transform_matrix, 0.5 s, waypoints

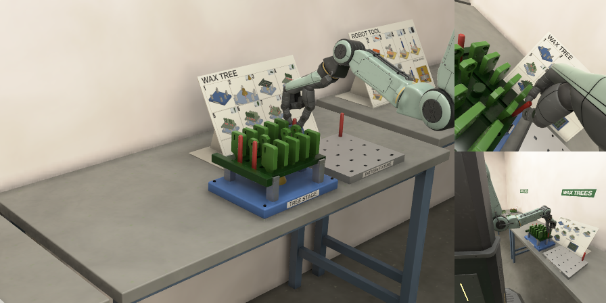R 320 -505 155, 5 -6 -100, 63 -77 8, 3, tips 17 41 148, 24 73 150, 8 54 77, -13 51 68. Base. Camera 1071 1332 863, -26 -89 -38, -96 28 2
matrix: 0.772 0.634 0.050 0.320 0.636 -0.769 -0.061 -0.505 0.000 0.079 -0.997 0.155; gripper: 0.003; thumb: 0.017 0.041 0.148; index: 0.024 0.073 0.150; middle: 0.008 0.054 0.077; ring: -0.013 0.051 0.068
base: 0.000 0.000 0.000

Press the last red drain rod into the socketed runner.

matrix: 0.798 0.601 0.041 0.291 0.602 -0.796 -0.061 -0.531 -0.004 0.073 -0.997 0.173; gripper: 0.010; thumb: 0.019 0.036 0.148; index: 0.020 0.078 0.150; middle: 0.008 0.053 0.089; ring: -0.013 0.049 0.079
